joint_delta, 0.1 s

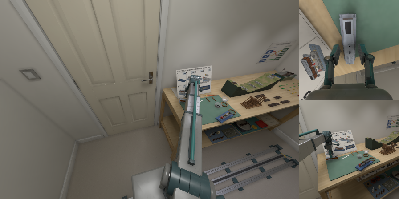R joints 34 93 141 125 0 -93 -102, 653 -400 57, 0 1 -100, -93 36 0, 45. Torso joints 603. Base. Camera 34 150 756, 69 -18 -70, -25 -97 0

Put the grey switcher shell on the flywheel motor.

R500487500500500513500500 B500500500
